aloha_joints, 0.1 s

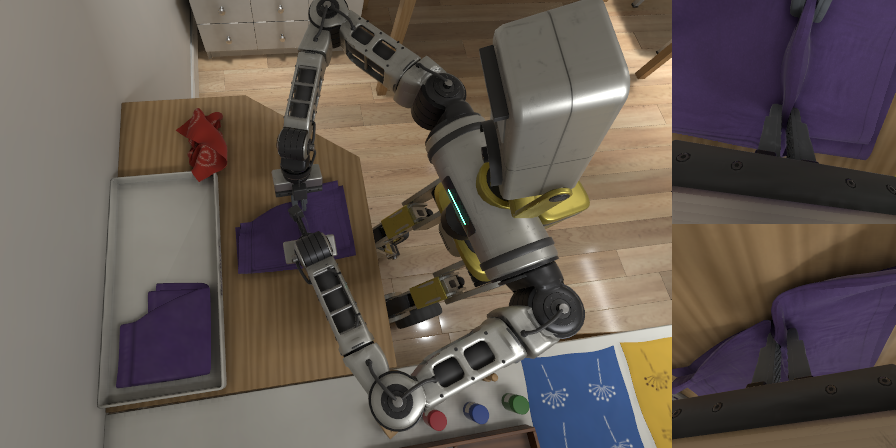R joints 91 65 -105 124 -91 62 -24, 361 -189 819, 5 29 -96, -99 15 -1, 9. L joints 83 12 -94 97 87 -69 -14, 377 -79 819, -4 -29 -96, -99 15 0, 8. Torso joints 328. Base. Camera 457 139 1688, -18 -28 -94, -94 34 8
[1.455, 0.210, -1.648, 1.690, 1.518, -1.196, -0.247, 0.07, 1.589, 1.135, -1.830, 2.170, -1.587, 1.090, -0.417, 0.08, 0.328, 0.000, 0.000, 0.000]

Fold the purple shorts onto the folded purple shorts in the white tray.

[1.453, 0.209, -1.649, 1.688, 1.517, -1.195, -0.248, 0.07, 1.587, 1.127, -1.832, 2.164, -1.586, 1.094, -0.415, 0.04, 0.328, 0.000, 0.000, 0.000]
